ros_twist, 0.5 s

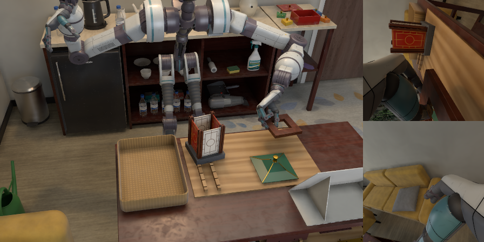R 394 -653 1257, 75 32 -58, 18 -94 -29, 119, tips 21 -14 152, 30 130 154, 6 130 155. L 747 318 907, 76 10 -64, -12 99 0, 17, tips 23 -32 153, 23 -83 154, 9 -56 79. Base. Camera 2075 -375 2015, -78 14 -61, 17 99 1

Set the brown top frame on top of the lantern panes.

right_twist: {linear: {x: 0.000, y: 0.000, z: 0.000}, angular: {x: 0.00, y: 0.00, z: 0.00}}
right_gripper: {position: 0.119}
right_thumb: {thumb_x: 0.000, thumb_y: 0.000, thumb_z: 0.000}
right_index: {index_x: 0.000, index_y: 0.000, index_z: 0.000}
right_middle: {middle_x: 0.000, middle_y: 0.000, middle_z: 0.000}
left_twist: {linear: {x: 0.012, y: -0.163, z: 0.156}, angular: {x: 0.02, y: -0.01, z: 0.03}}
left_gripper: {position: 0.002}
left_thumb: {thumb_x: 0.000, thumb_y: 0.000, thumb_z: 0.000}
left_index: {index_x: 0.000, index_y: 0.000, index_z: 0.000}
left_middle: {middle_x: 0.000, middle_y: 0.000, middle_z: 0.000}
cmd_vel: {linear: {x: 0.000, y: 0.000}, angular: {z: 0.000}}
